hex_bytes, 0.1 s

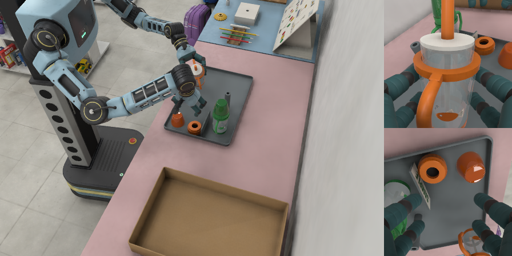R -17 921 869, 8 94 33, -86 -11 50, 59, tips 19 -38 131, 19 38 131, -19 38 131, -19 -38 131. L 10 939 1064, 43 45 -78, -90 25 -35, 51, tips 19 33 131, 19 -35 131, -19 -33 131, -19 32 131. Base. Camera 1060, -1 77 64, 100 1 0

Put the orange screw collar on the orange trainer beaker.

80B7EA85483285B9B4797800800800800800800800800800800800800800800800800800800AC9800800800800800800800800800800800800800800800
